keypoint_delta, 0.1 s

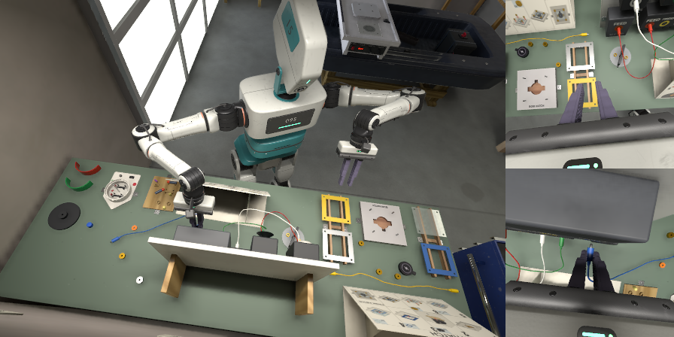R -152 917 308, -3 97 -25, -99 0 12, 13. L 415 835 472, -3 90 -43, -100 -1 6, 25. Base. Camera 1112, 5 85 53, 100 -6 0

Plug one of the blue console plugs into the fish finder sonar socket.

R498500495486500501511500498 L500500500 B500500500
